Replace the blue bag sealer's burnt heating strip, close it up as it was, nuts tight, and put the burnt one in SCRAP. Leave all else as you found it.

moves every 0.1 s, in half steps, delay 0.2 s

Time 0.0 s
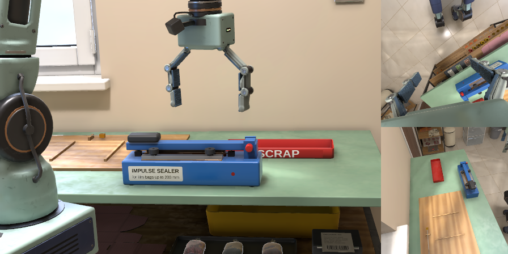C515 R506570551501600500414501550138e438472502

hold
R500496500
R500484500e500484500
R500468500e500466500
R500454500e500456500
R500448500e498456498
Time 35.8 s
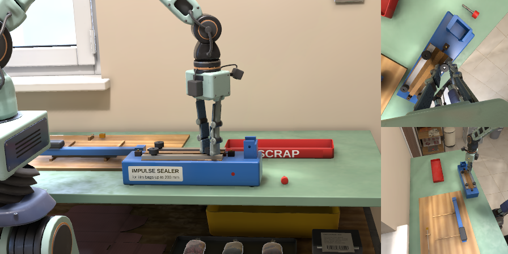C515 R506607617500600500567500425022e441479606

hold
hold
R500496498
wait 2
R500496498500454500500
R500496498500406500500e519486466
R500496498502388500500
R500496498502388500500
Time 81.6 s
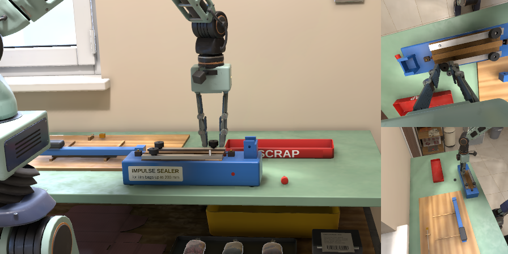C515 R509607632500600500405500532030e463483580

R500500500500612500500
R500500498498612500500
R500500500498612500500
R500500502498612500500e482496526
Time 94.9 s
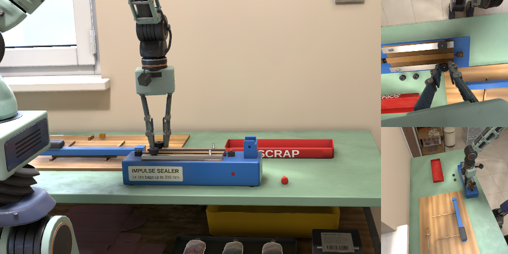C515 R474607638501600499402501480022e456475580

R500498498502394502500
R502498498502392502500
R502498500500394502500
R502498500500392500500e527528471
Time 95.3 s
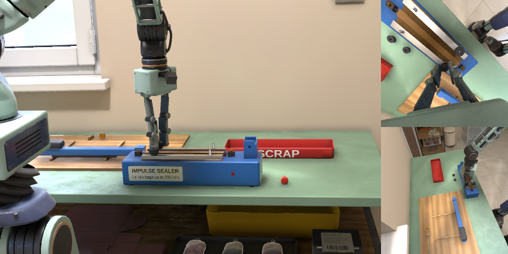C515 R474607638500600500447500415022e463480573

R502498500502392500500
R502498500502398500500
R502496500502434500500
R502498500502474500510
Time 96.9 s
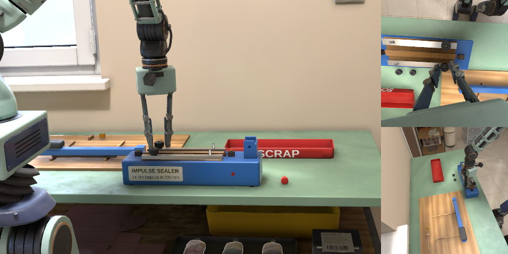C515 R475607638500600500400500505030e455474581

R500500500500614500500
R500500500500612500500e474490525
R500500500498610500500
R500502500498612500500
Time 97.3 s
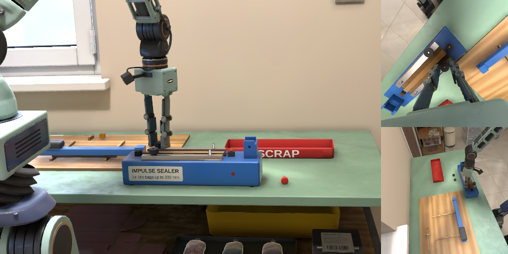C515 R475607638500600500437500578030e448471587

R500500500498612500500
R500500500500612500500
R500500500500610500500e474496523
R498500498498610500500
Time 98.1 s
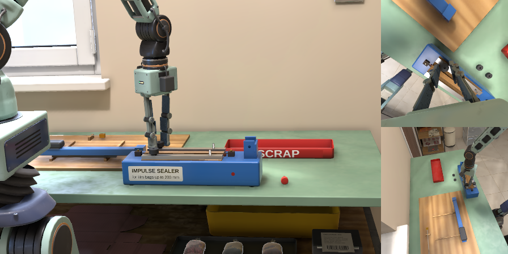C515 R475607638499600500584500554030e436469599

R500502500498612498500
R500502500498604498500
R498500500498572500500
R500500500500534500486e496500502
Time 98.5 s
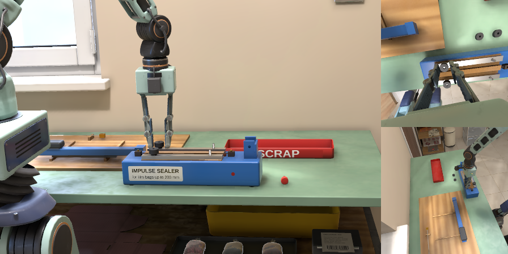C515 R475607638500600500597500476030e430470605

R500500500500512500500
R500498500500504500500
R500498500500502500500
hold
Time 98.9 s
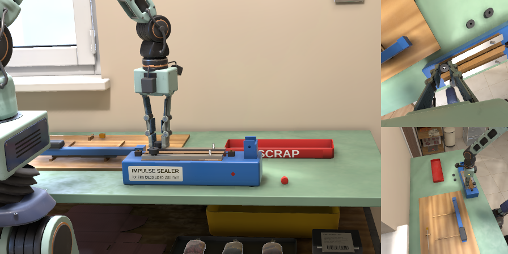C515 R475607638500600500592500460023e429470605

R500498500500500500491
hold
hold
hold
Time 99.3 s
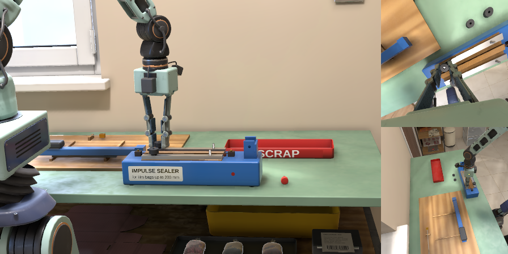C515 R475607638500600500592500460022e429470605

R500496500
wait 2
R500496500500454500500
R500496500502406500500
R500496500502386500500
R500494500502386500500
R500494500502388500500e531494465
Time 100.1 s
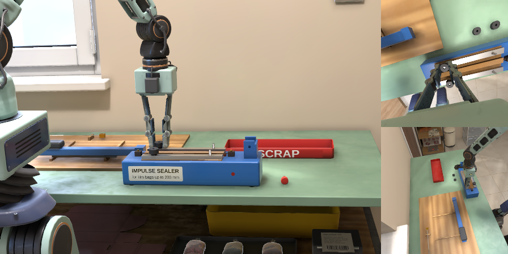C515 R475607638500600499600500503022e432469602

R500494500502390502500
R500494500502388502500
R500494498504388502500
R498494498504390502500
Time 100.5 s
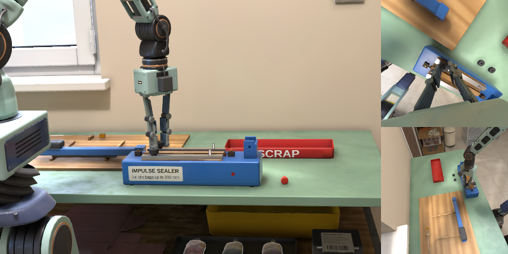C515 R475607638500600499564501577022e439469596

R498494498502390502500
R498494498502386502500e533504465
R498494498502386502500
R500494498502390502500
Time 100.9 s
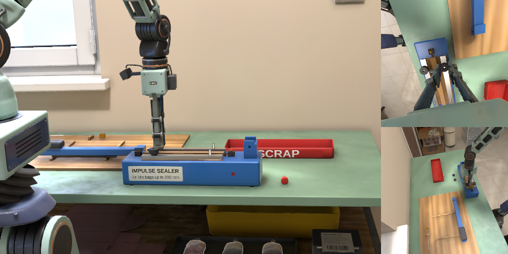C515 R475607638500600499486501599022e445470591

R500494498502388502500
R500494498502388502500e534512460
R500494498502388502500
R500494498502388502500
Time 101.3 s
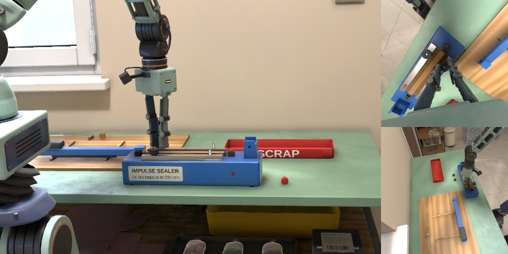C515 R475607638501600499417501556022e451472585

R500494498502388502500
R500494498500388502500
R500494498500386502500e535522462
R502494498500388502500
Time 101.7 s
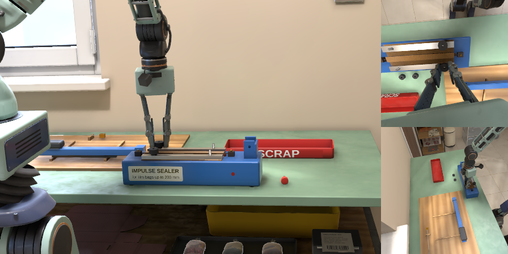C515 R474607638501600500403501477022e457475578

R502492498500388502500
R502492498500386502500
R502492498500386500500e529528467
R502492498502388500500
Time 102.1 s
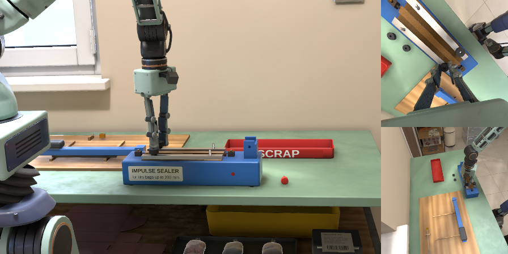C515 R474607638500600500452500412022e464481572

R502492498502396500500
R502492500502428500500
R502492500500474500510
R502492500500534500508
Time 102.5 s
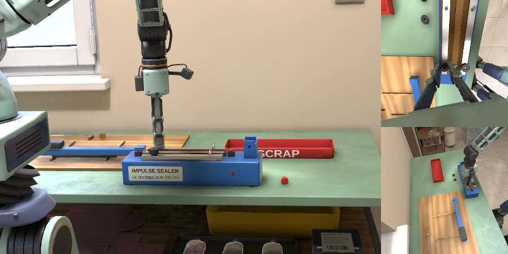C515 R474607638500600500529500404022e469486567

R502492500500586500500e483476512
R500496496500610500500e478472518
R498504498500612500500
R498502502500614500500
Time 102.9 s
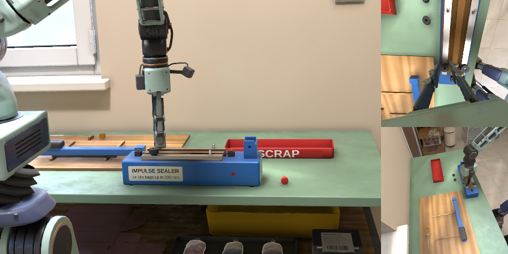C515 R475606638500600500494500400030e466482570

R498500500498614500500
R498500500498610502500e474480525
R498500500500612500500
R500500500500612500500
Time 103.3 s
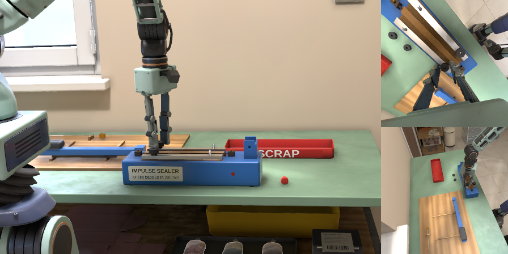C515 R475607638500600500422500438030e459477576

R500500500498612500500e474484527
R500500500498612500500
R500500500498612500500
R498500500498612500500
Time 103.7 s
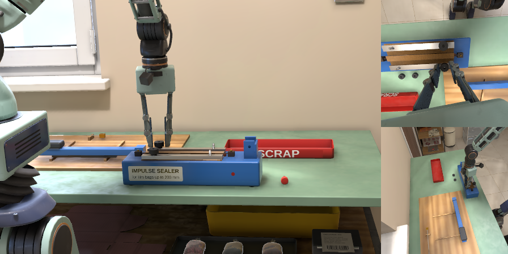C515 R475607638500600500401500516030e453473582

R500500500500612500500
R500500500500610500500e476490522
R500500500498610500500
R500500500498612500500
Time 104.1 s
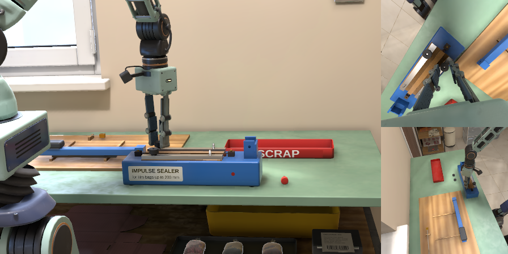C515 R474607638500600500446500584030e447470588

R500500500498612500500
R500500500498612500500
R500500500498612500500e474496525
R500500500498612500500
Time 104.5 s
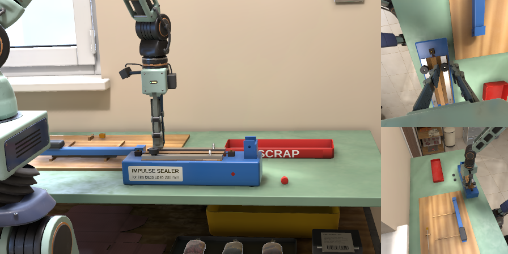C515 R475607638500600500526500597030e441469594

R500500498498610498500
R500500500498610498500
R498500500500610500500
R500500500500612500500e474502523
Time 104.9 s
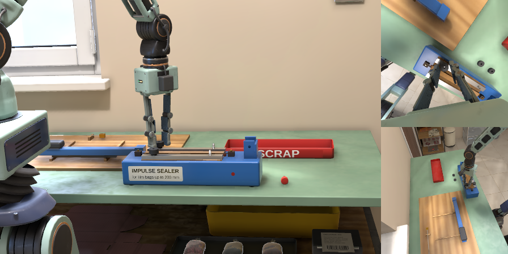C515 R475607638500600500589500546030e434469600

R500500500498606500500
R500500500498572500500
R500502500500532500486
R502500498500512500500
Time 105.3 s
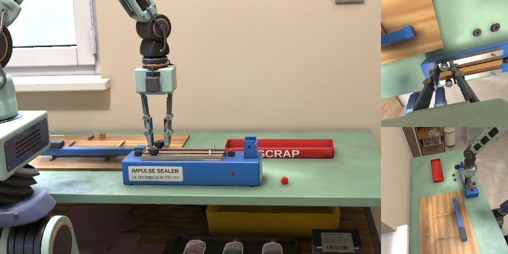C515 R474606638500600500595500470030e429469605

R500498500500506500500
hold
hold
hold
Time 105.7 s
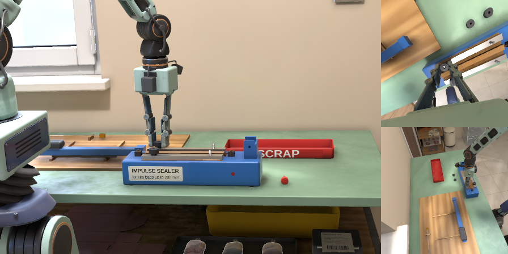C515 R474607638499600500592501460023e429469605

R500498502500500498492
hold
hold
R500498502500454500500
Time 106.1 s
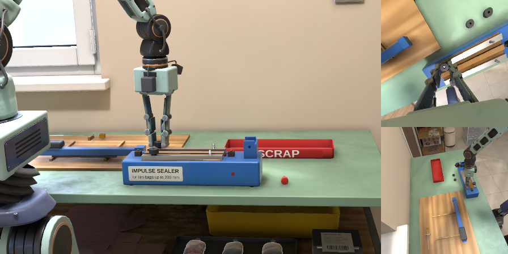C515 R474607638500600500592500460022e429469605

R500498502500406500500e528496473
R500498502502388500500
R500498500502386500500
R500498500502388502500
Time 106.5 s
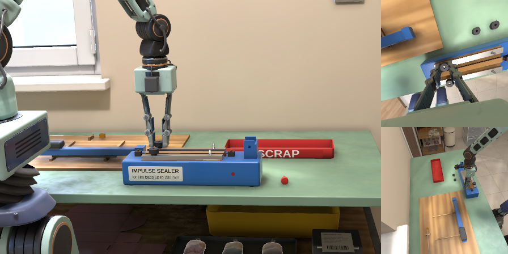C515 R475607638500600499600500503022e433469601

R498498500502390502500
R498498500502388502500
R498498500502388502500e535500464
R498498500502388502500
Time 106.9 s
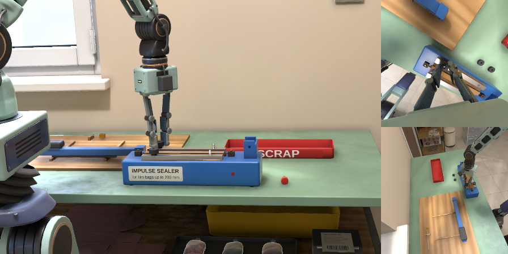C515 R475607638501600499565500576022e438469596

R498498500502388502500
R498498498502388502500
R498498498502388504500
R498498498502390504500
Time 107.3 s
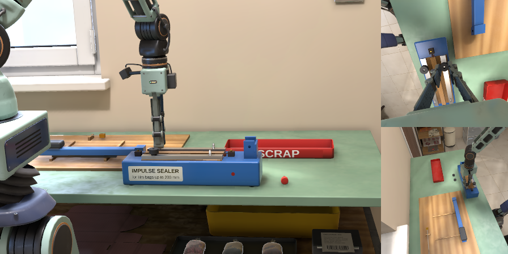C515 R475607638501600499486501599022e445470590

R498498498502388502500e537512462
R498498498502388502500
R500496496502386502500
R500496496500388502500
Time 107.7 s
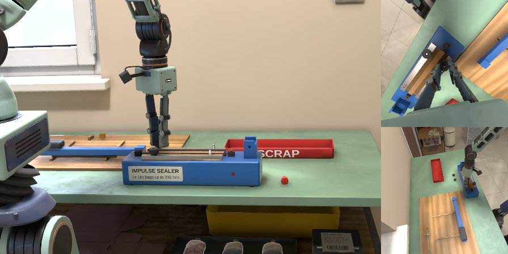C515 R475607639501600500417501556022e451472584

R500496496500388502500
R500496496500388502500e533520465
R502496496500388502500
R502496496500390502500
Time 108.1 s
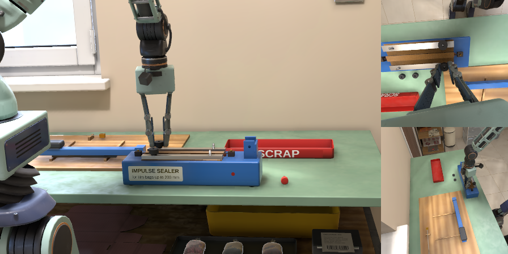C515 R474607639500600500403500476022e458476578

R502496496500390500500
R502496498502390500500e531526467
R504496498502388500500
R504496498502388500500
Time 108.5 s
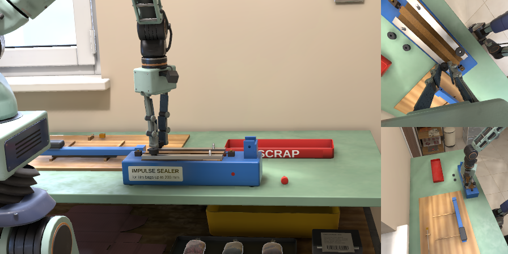C515 R474607638500600500453500412022e464481572

R504496498502394500500
R504496500502428500500
R504496500502474500510
R504496500500534500508e496494500
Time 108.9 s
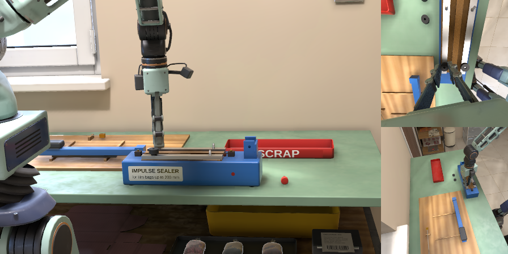C515 R474607638500600500529500404022e468486567

R502498500500586500500
R498502500500608500500
R498500500500612500500e476474522
R498500498498614500500
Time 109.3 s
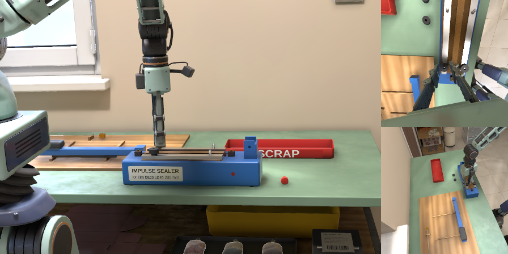C515 R475606638500600500494500400030e465482570

R500500498498612502500
R500500502500610500500
R500500500500610500500
R498500500498612500500e472482527
